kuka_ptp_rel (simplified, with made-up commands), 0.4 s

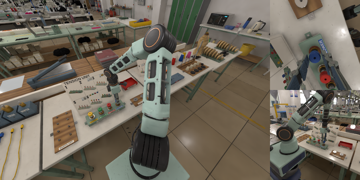R joints -132 -46 -129 111 -48 48 130, 484 -66 102, 0 0 -100, -98 18 0, 39. Torso joints 387. Base. Camera -13 89 725, 58 -39 -71, -56 -83 0

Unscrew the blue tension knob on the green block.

PTP_REL {A1 -3.44, A2 2.98, A3 -5.29, A4 0.16, A5 5.35, A6 -2.83, A7 28.89}
GRIP(25.7)
